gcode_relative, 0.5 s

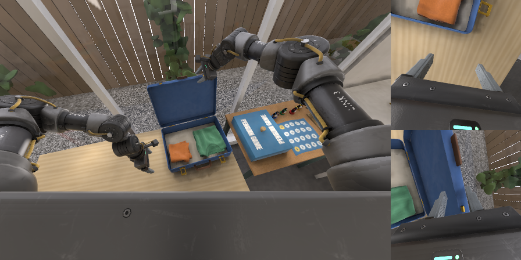R 764 -20 373, 36 49 -79, 82 23 52, 42. L 337 231 184, 3 -13 -99, -96 -28 0, 96. Base. Head 0 58. Camera 119 0 838, 53 0 -85, 0 -100 0

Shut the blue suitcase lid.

T1 G91 G1 X11.1 Y15.5 Z-24.5
